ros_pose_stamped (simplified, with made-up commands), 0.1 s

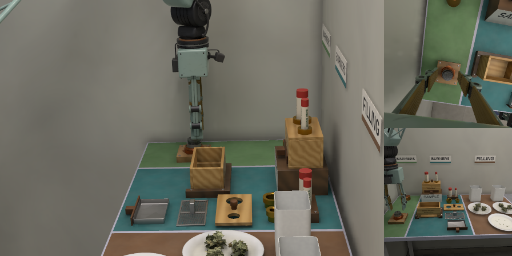R 770 -480 92, 0 0 -100, -100 -2 0, 68. Camera -986 -636 706, 94 9 -33, 8 -100 -5
pose: {position: {x: 0.7702, y: -0.4802, z: 0.0925}, orientation: {x: -0.715, y: 0.699, z: 0.000, w: 0.000}}
gripper: {position: 0.0683}

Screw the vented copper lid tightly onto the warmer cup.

pose: {position: {x: 0.7754, y: -0.5309, z: 0.0945}, orientation: {x: -0.745, y: 0.667, z: 0.000, w: 0.000}}
gripper: {position: 0.0784}
